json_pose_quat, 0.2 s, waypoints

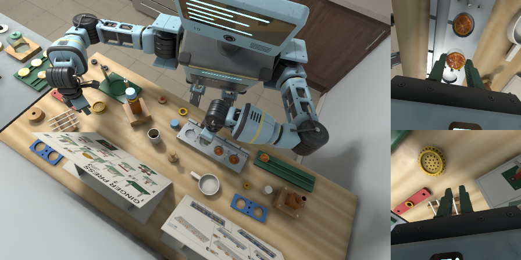R 373 -527 102, 0 0 -100, 65 76 0, 15. L 378 4 86, 0 0 -100, 94 -33 0, 39. Base. Camera 752 -49 888, -45 -1 -89, -19 98 8
{"right": {"position": [0.373, -0.527, 0.102], "rotation": [0.000, 0.347, 0.938, 0.000], "gripper": 0.015}, "left": {"position": [0.378, 0.004, 0.086], "rotation": [0.001, -0.817, -0.577, -0.003], "gripper": 0.039}, "base": [0.000, 0.000, 0.000]}

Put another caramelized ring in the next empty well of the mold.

{"right": {"rotation": [0.001, 0.347, 0.938, 0.000]}, "left": {"position": [0.376, -0.008, 0.070], "rotation": [-0.002, -0.819, -0.573, 0.001], "gripper": 0.037}}
